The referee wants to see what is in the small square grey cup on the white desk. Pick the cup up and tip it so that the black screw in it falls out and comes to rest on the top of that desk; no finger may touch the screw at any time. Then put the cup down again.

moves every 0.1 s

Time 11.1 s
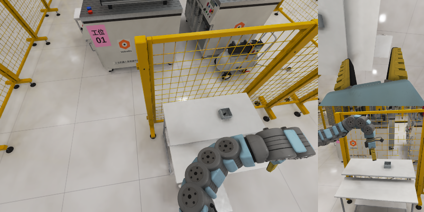C561 R620677276508600498548494412092e560625272

hold
R498498506501501499500
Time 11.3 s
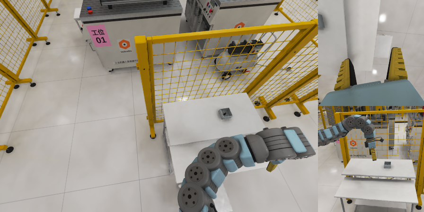C561 R620677276508600498547494412092e560625272

R496493515501501496500
R494488526502502493500
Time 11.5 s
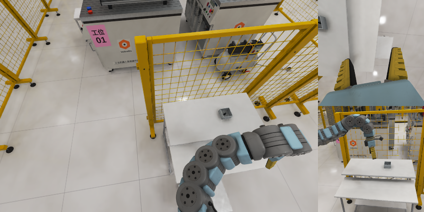C561 R619675281512599499546494412092e558624274

R492484537504503491500
R492482543505504490500
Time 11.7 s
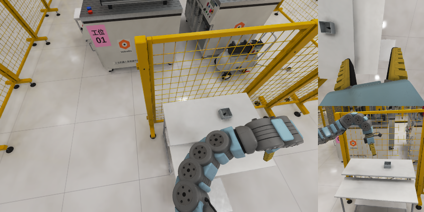C561 R618672287517599501544493411092e552622278

R491481544505504489500
R491481545504504488500
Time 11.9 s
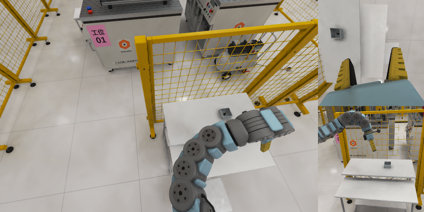C561 R616668297525597504541493409092e546620282

R491482546504504488500
R493482545505504488500
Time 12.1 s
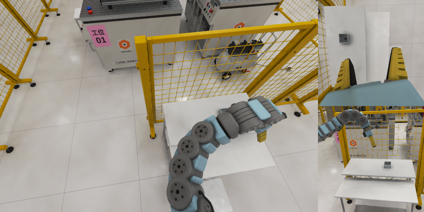C561 R614662310536593506536492407092e541619286

R494483545505504488500
R494484547505504488500
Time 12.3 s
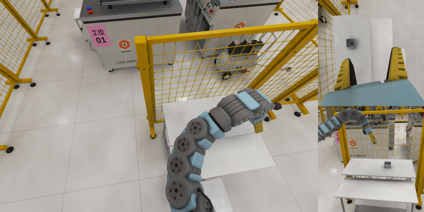C561 R612659320544589508532492406092e536618289

R495483547506504488500
R496483547506504488500
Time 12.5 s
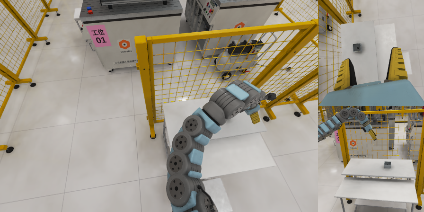C561 R611655330552585510528493404092e534618292

R498485547506504487500
R501487547506504487500e500513521
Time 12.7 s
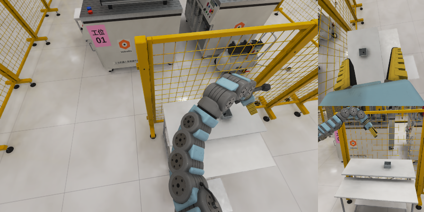C561 R611652338558580511525494403092e533619295

R502488548506504487500
R505487550506504486500
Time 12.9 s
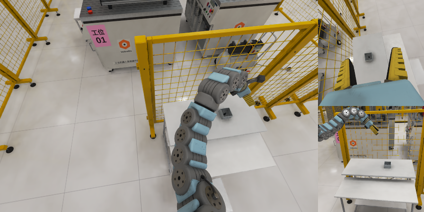C561 R612649352568572511520496402092e534621300

R506491549505504487500
R507494543505503488500
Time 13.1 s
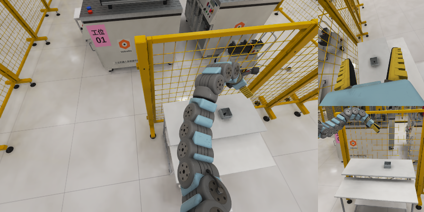C561 R613648360574567511517497402092e537619305

R508495532505502491500
R505499518503501495500
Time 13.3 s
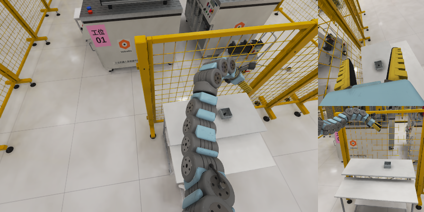C561 R615646368579560511515499401092e539617309

R504500507502500498500
hold
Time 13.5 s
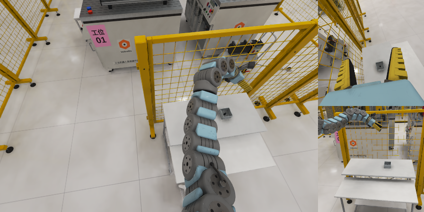C561 R615646369580559512515500401092e540617310

hold
R500500500
R500501500
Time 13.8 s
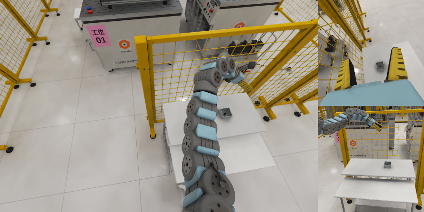C561 R615646369580559512515500401092e540617310

R500504500
R500507500e500508501
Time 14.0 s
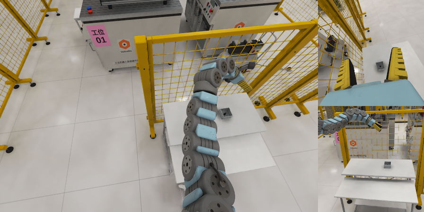C561 R615647369580559512515500401092e540618310

R500511500e500512501
R500515499e500515500
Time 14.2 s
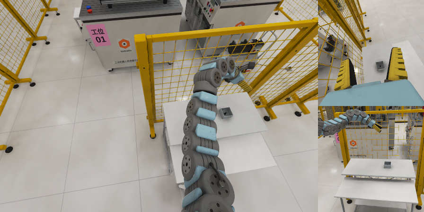C561 R615647369580559512515500401092e540617310

R501518500e501518501
R500522500e500521500
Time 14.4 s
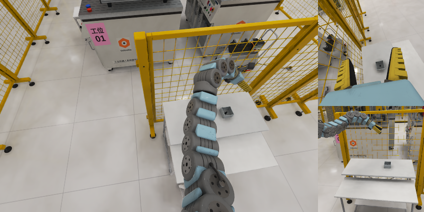C561 R615647369580559512515500401092e540618310

R500524500e500522500
R500522499e500520500
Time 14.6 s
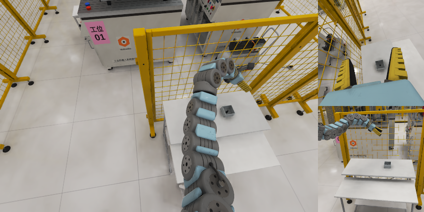C561 R615648369580559512515500401092e540618310

R500516499e500516500
R500514500e500515500
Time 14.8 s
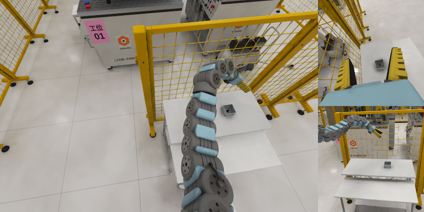C561 R615649369580559512515500401092e539619310

R501517500e501517500
R500518500e501518500
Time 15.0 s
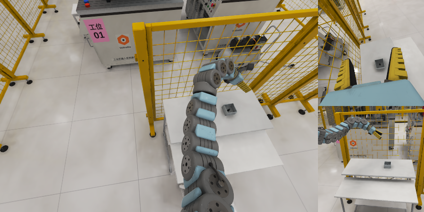C561 R615648369580559512515500401092e540619310

R500520500e500520500
R500520500e500520500
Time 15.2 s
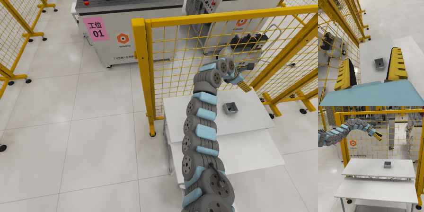C561 R615648369580559512515500401092e540618310

R500519500e500519500
R500518500e500519500
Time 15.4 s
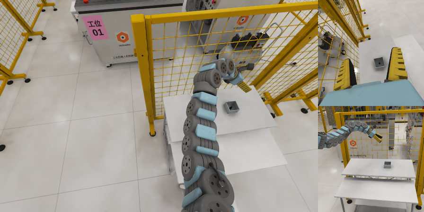C561 R615648369580559512515500401092e540618310

R500520500e500520501
R500518500e500518500
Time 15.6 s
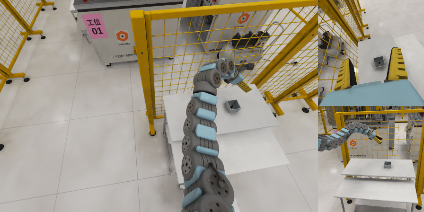C561 R615648369580559512515500401092e540618310

R500519500e500519500
R500518500e500519500
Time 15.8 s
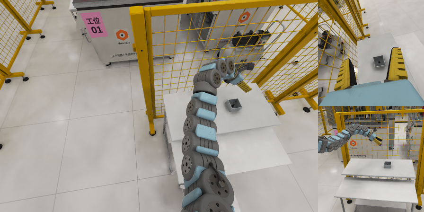C561 R615648369580559512515500401092e540618310

R500520500e500520500
R500519500e500519500
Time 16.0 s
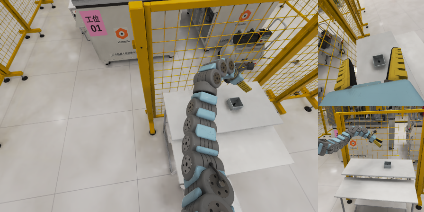C561 R615648369580559512515500401092e540619310

R500519500e500519500
R500519500e500519500
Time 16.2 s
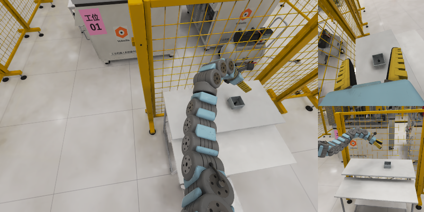C561 R615648369580559512515500401092e540618310

R500518500e500519500
R500519500e500520500
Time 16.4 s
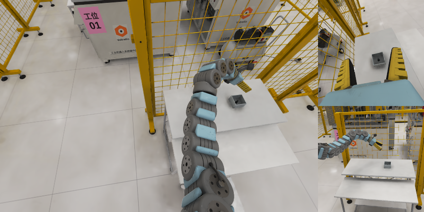C561 R615648369580559512515500401092e540618310

R500521500e500521500
R500521500e500521500
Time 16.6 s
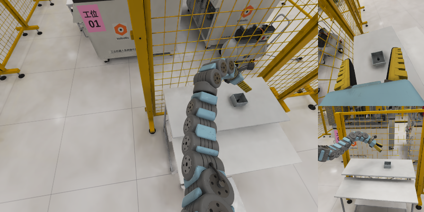C561 R615648369580559512515500401092e540618310

R500522500e500521500
R500520500e500519500
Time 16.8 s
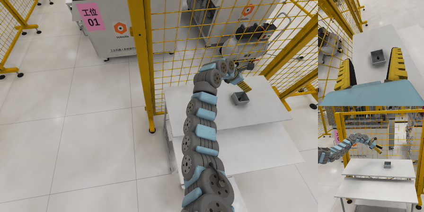C561 R615648369580559512515500401092e540618310

R500517500e500517500
R500516500e500517500
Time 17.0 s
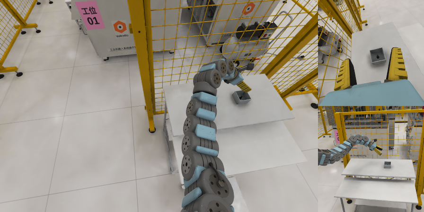C561 R615649369580559512515500401092e540619310

R500518500e500518500
R500519499e500519500
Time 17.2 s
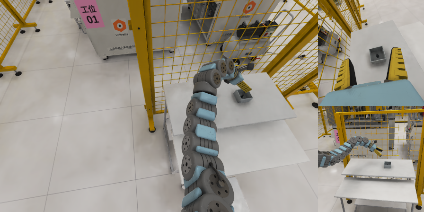C561 R615648369580559512515500401092e540618310

R500518500e500518500
R500517500e500518500
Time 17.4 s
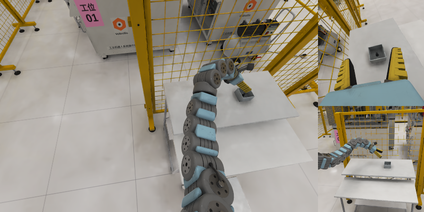C561 R615649369580559512515500401092e540619310

R500517500e500518500
R500517500e500518500
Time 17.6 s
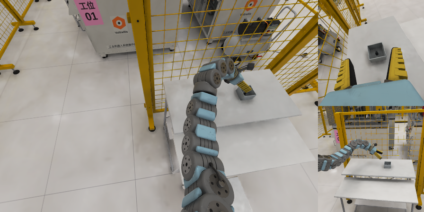C561 R615648369580559512515500401092e540618310

R500514500e500516501
R500509500e500511501
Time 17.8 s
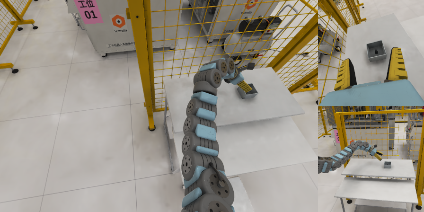C561 R615647369580559512515500401092e539618310

R500505501e500506501
Re501502500
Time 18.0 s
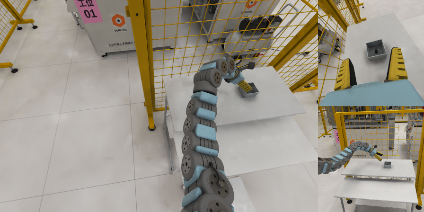C561 R615647369580559512515500401092e539618310

hold
hold
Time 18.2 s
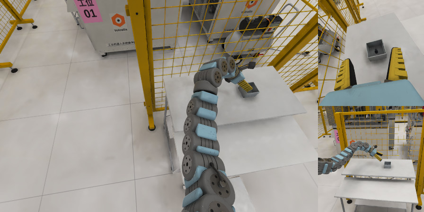C561 R615646369580559512515500401092e540617310

hold
R502511497
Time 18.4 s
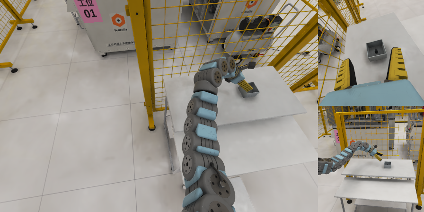C561 R615646369580559512515500401092e540617310

R506522493
R510528491
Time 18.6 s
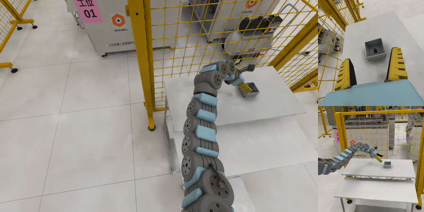C561 R616649369580559512515500401092e540620309

R513528494500501500500
R516523498
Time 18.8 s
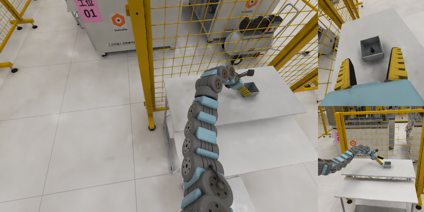C561 R620657366580559511514500401092e542623308

R516518501
R515513500500500500500
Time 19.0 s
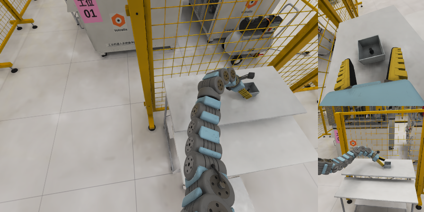C561 R623661367580559511514500401092e546624308

R511510500
R508505501
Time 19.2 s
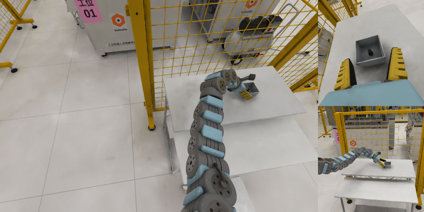C561 R626664367580559511514499401092e548624308

R506502501
hold
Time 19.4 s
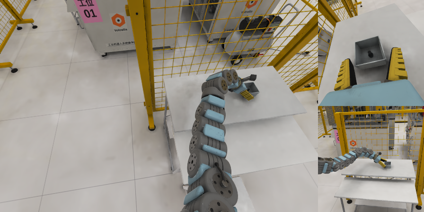C561 R627664367580559511514500401092e549623308

hold
R499500501500500500460
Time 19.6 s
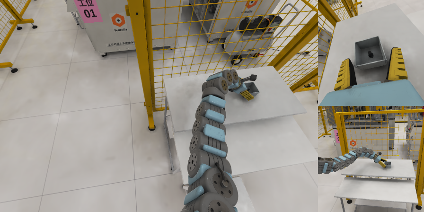C561 R627664367580559511514500401092e550623308

R500500501500500500460
R500500500500500500460
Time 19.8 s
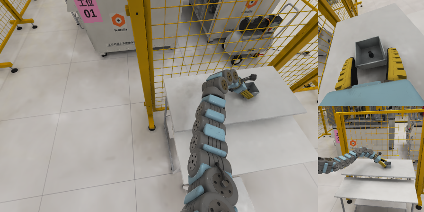C561 R627664367580559511514500401074e550623309

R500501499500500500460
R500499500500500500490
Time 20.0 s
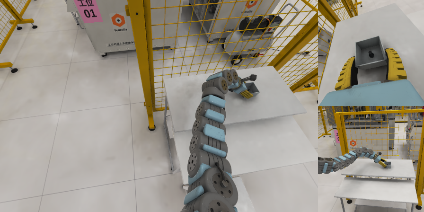C561 R627664367580559511514500401072e549623308

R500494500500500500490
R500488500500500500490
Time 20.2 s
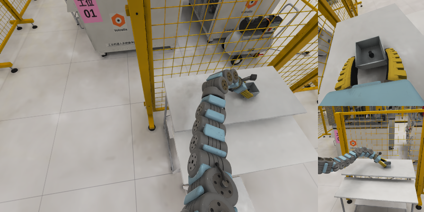C561 R627663367580559511514500401072e549623308

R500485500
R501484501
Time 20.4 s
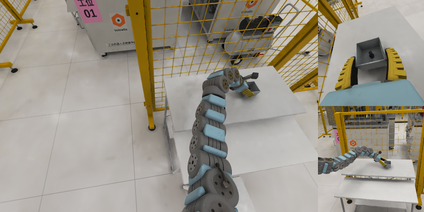C561 R627660367580559511514500401075e549621308

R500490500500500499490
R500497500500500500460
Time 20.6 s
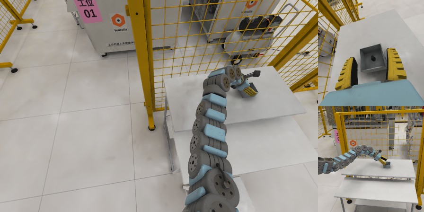C561 R627657367580558512514500401077e549621308

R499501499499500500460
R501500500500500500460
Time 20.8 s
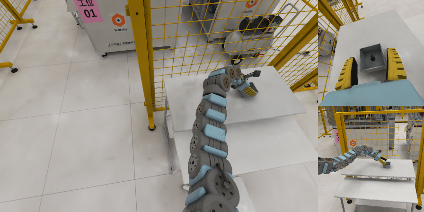C561 R627657367580559511514500401077e549620309

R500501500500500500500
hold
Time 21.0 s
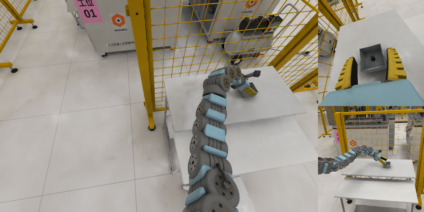C561 R627657367580559511514500401077e549620308

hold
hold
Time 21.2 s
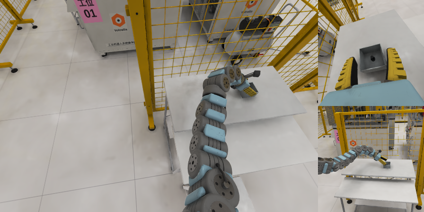C561 R627657367580559511514500401075e549620308

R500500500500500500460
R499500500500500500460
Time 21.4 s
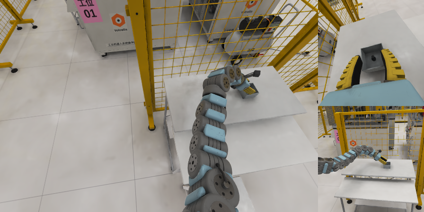C561 R627657367580559511514500401043e549620308

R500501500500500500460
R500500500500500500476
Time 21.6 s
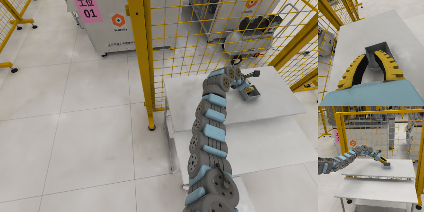C561 R627657367580559511514500401019e549620308

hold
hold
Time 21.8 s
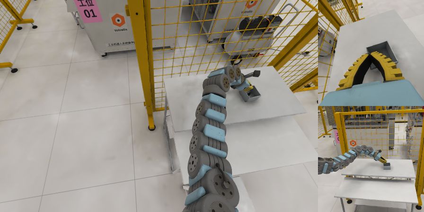C561 R627657367580559511514500401000e549620308

R499495499500500500540
R497491497500500500540
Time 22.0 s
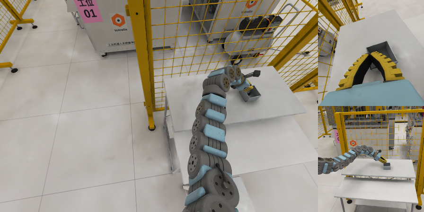C561 R627657367580559511514500401000e549620308

R493494492500498500540
R490498487500497500540
